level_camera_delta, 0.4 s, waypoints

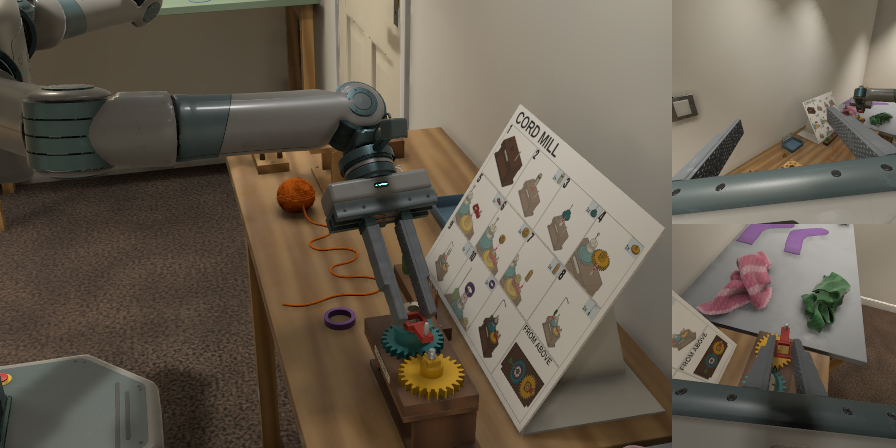R 75 560 864, 25 65 -72, -94 -1 -34, 25. L -242 257 1773, 82 7 -56, -55 -12 -82, 128. Base. Camera 727, -1 46 89, 100 2 0

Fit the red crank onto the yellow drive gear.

R518518480499500499490 L500500500500500500500 B500500500
